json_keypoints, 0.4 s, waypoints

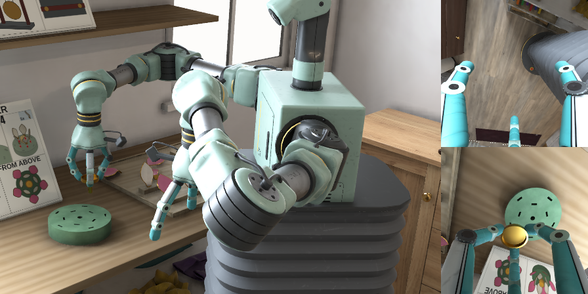R 500 -292 132, 0 0 -100, 81 58 0, 40, tips 0 -29 146, 24 14 146, -24 14 146. L 271 267 288, 0 0 -100, 0 -100 0, 142, tips 0 82 147, 71 -41 147, -71 -41 147. Base. Camera 371 1390 862, -11 -93 -35, -99 10 6
{"right": {"points": [499.9, -292.0, 251.8, 475.3, -310.1, 131.9, 524.2, -274.9, 131.7], "thumb": [0.0, -28.6, 145.8], "index": [24.2, 14.2, 145.6], "middle": [-24.2, 13.9, 145.6]}, "left": {"points": [271.0, 266.6, 408.5, 270.8, 185.6, 288.4, 270.7, 347.7, 288.5], "thumb": [0.0, 82.0, 146.6], "index": [71.1, -41.0, 146.5], "middle": [-71.1, -41.0, 146.5]}, "base": [0.0, 0.0, 0.000]}

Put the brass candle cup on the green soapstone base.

{"right": {"points": [524.0, -244.7, 240.3, 506.0, -258.1, 120.3, 542.9, -231.4, 120.4], "thumb": [0.0, -13.3, 139.7], "index": [5.2, 2.2, 136.6], "middle": [-5.0, 2.2, 136.6]}, "left": {"points": [270.7, 267.6, 408.2, 270.7, 186.5, 288.3, 270.6, 348.6, 288.2]}}
